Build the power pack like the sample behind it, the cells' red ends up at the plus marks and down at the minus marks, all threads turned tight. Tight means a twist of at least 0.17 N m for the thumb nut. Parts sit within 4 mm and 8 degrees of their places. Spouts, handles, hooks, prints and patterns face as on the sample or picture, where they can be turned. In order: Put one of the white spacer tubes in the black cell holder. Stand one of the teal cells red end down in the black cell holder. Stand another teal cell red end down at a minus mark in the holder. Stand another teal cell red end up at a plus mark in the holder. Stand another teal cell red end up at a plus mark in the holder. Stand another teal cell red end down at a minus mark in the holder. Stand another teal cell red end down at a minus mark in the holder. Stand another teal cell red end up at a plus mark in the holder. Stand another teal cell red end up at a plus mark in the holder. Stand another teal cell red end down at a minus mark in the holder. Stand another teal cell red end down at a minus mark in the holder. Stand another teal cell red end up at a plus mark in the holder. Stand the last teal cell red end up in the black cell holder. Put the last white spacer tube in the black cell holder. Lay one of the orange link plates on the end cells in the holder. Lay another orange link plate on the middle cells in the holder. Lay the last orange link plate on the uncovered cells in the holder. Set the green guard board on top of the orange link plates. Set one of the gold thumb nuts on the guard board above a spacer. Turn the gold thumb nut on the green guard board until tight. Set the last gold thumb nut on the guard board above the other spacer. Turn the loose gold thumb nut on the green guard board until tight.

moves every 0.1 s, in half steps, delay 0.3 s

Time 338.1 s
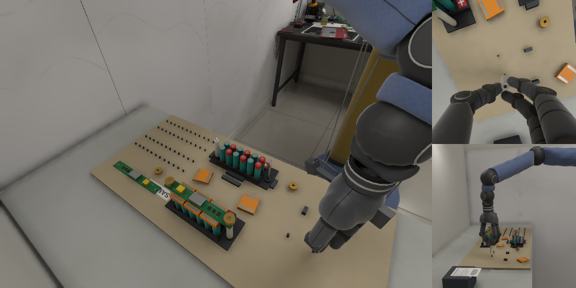C543 R547607302500600500585500553001t500487676i515515679m485505676e528484403

R474470586
R472470594502502499500
R472472597
R472472597e465486588
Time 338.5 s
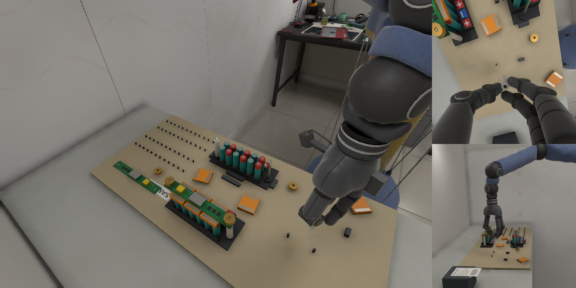C543 R544600311500600499585501553001t500487676i515515679m485505676e523479412

R471472596e469486587
R474474586e479472577
R479484573e488472561
R488490548
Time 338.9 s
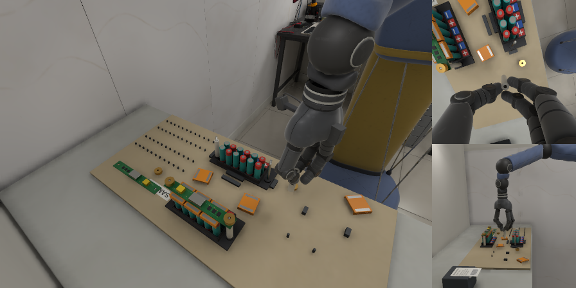C543 R537593334500600499585501553001t500487676i515515679m485505676e513475438

R494496526
hold
R501498502
hold
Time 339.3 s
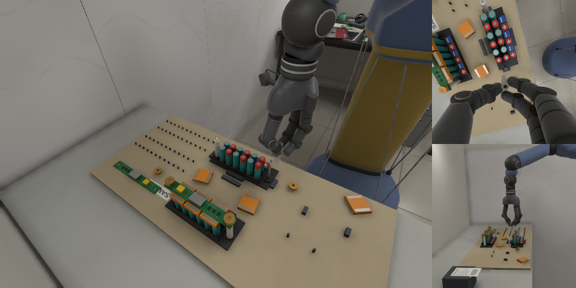C543 R533591347500600499585500553001t500487676i515515679m485505676e511471448

R502496503
hold
hold
hold
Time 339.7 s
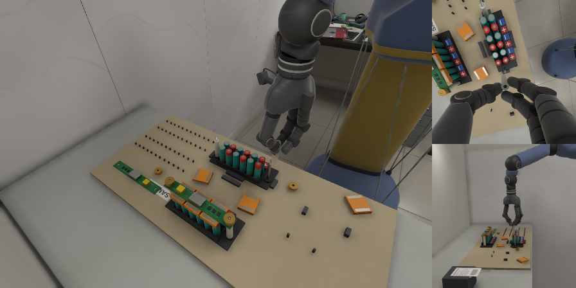C543 R532591348500600500585500553001t500487676i515515679m485505676e510471449

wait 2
R501496502502500499500
R499496506503500498500
R496498508503500498500
R494498509505500496500
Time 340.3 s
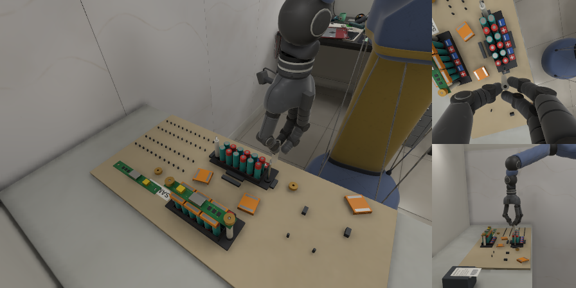C543 R532591349500600500585500553001t500487676i515515679m485505676e510471449

R495500511505500496500
hold
R501500502
R503502500i500488495
